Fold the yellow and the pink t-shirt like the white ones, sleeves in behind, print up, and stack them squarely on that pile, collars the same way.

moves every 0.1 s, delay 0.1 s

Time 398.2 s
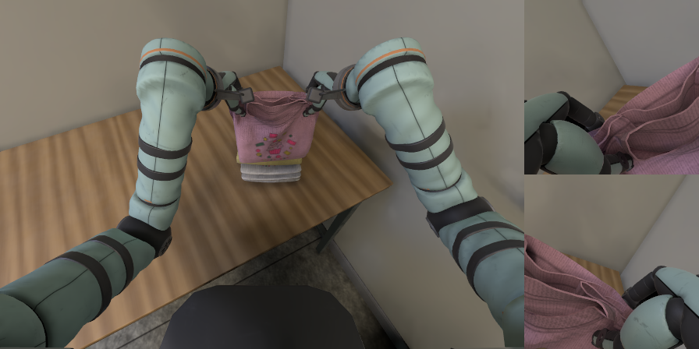C556 R522582343469594512499487599003t512533603i514549604m504548604e585594290 L489582343531594512501513401002t514467604i517452605m503454604e446604285 E500552

R497505496495501500500m500493497 L498506497495501500500e493498503
R499505497495501500500 L498505498495501500500e493498503
R499505499495501500500 L498504499495501500500e493497503
R499505501495500500500 L499505501495500500500e492496504
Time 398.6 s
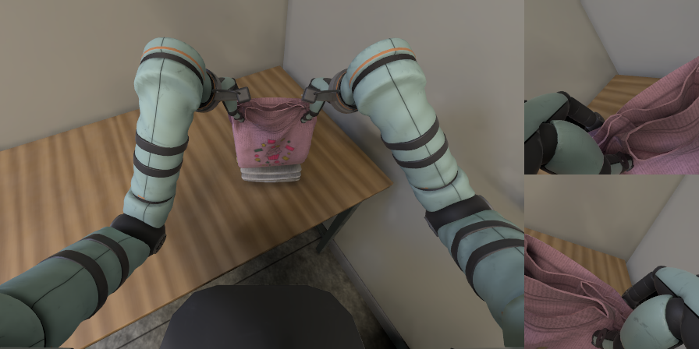C556 R521585342469595505501495600003t512533603i514549604m504548604e584594290 L489585343531595504499505400002t514467604i517452605m503454604e444604286 E500552

R499504502495500500500 L500505503495500500500e492495506
R500504505496500500500 L500504505495500500500e492494507
R500505508496500500500 L499504508496500500500e492493508
R500505510495500500500 L499504510496500500500e492492508
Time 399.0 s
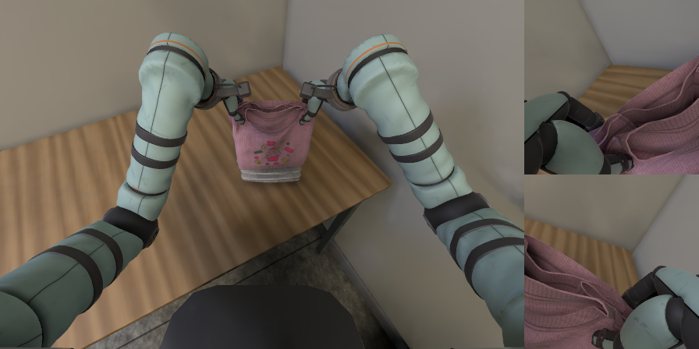C556 R521588344469595498501502600003t512533603i514549604m504548604e583593291 L489588345531595497499497400002t514467604i517452605m503454604e440602288 E500552

R500504511495500500500 L499505511495500500500e492491508
R499504512496500500500 L500504511496500500500e492490508
R499505511496500500500 L499504511496500500500e492491507
R500505511497500500500 L499504511497500500500e491490508
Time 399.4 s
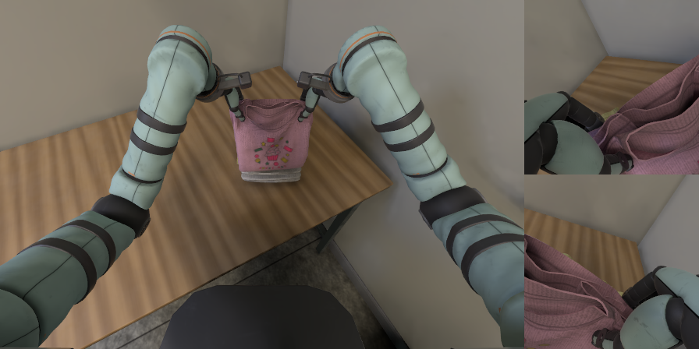C556 R521590349469595491501510600003t512533603i514549604m504548604e581592293 L488590350531595491499491400002t514467604i517452605m503454604e437598292 E500552

R500505512497500500500 L500505512497500500500e494492507
R499505513497500500500 L500506513497500499500
R499506514497500500500 L499506514497499499500
R500507515497500500500 L499506514497499500500
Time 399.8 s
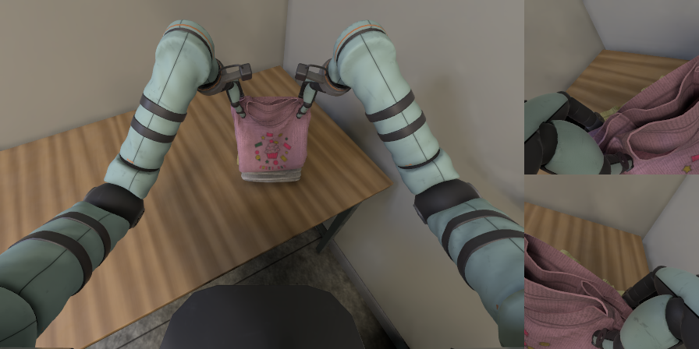C556 R521593354469594486500514599003t512533603i514549604m504548604e579591295 L488593355531594486499486401002t514467604i517452605m503454604e435594295 E500552

R500506515497500500500 L499506514497500500500
R499505514497500500500 L499506513497500500500
R499505513498499500500 L500506513497499500500
R500504512498499500500 L500504511498499500500
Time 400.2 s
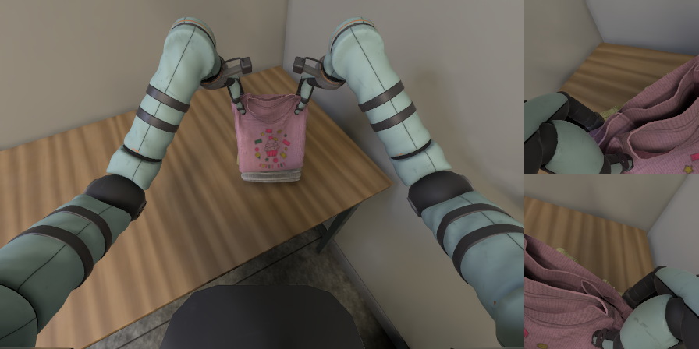C556 R521597362469593481500520598003t512533603i514549604m504548604e576589297 L488597362531593481500480402002t514467604i517452605m503454604e436592297 E500552

R500504510 L499503509
R500502506499500500500 L500502506499500500500
R499500503 L500500503
hold
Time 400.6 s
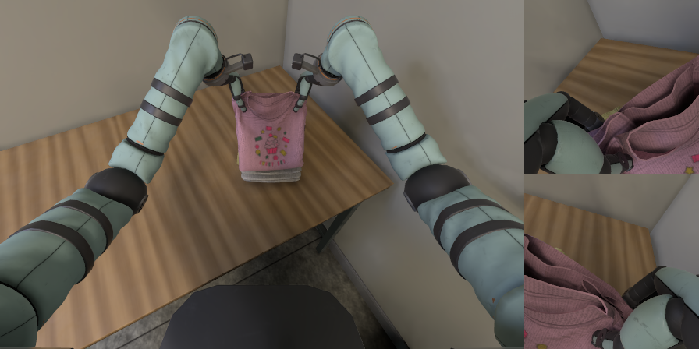C556 R521599366469593478499523597003t512533603i514549604m504548604e574587298 L488599366531593478500477403002t514467604i517452605m503454604e437589298 E500552

R500499499 L499499499
hold
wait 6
R500499500 L500499500
R500500502499500500500 L500500502499499500500
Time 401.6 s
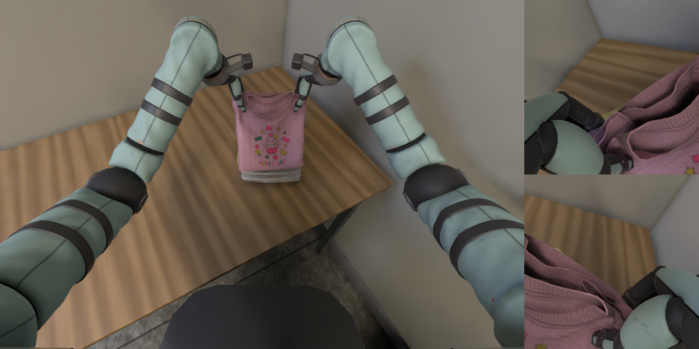C556 R521599367469593478499522597003t512533603i514549604m504548604e573587299 L488599366531593479500477403002t514467604i517452605m503454604e437589299 E500552

R500501505 L500501505
R500502508498500500500 L500501507499500500500
R500503509498500500500 L500503509498500500500
R500503510498500500500 L500504510498500500500
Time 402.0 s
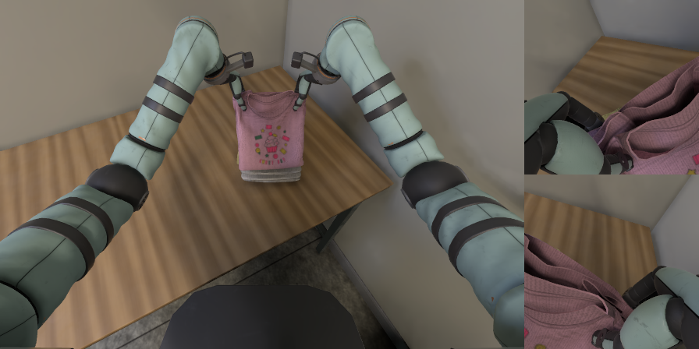C556 R521600369469592476499524597003t512533603i514549604m504548604e572585300 L488600369531592477501476403002t514467604i517452605m503454604e438587300 E500552

R500504511498500500500 L500504511498500500500
R500504511498500500500 L500504511498500500500
R500505509498501500500 L500504509498500500500
R500504508 L499504508e502488506
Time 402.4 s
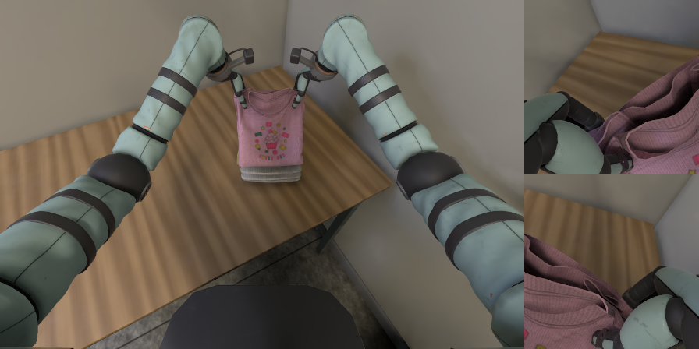C556 R521603374469591473499528596003t512533603i514549604m504548604e569582302 L488603374531591474501472404002t514467604i517452605m503454604e441583302 E500552

R500505507499500500500 L499504507499499500500e500488506
R500505507498500500500 L499505506498499500500e501489506
R500506507 L500506506e504490505
R500507507499500500500 L500507507499500500500
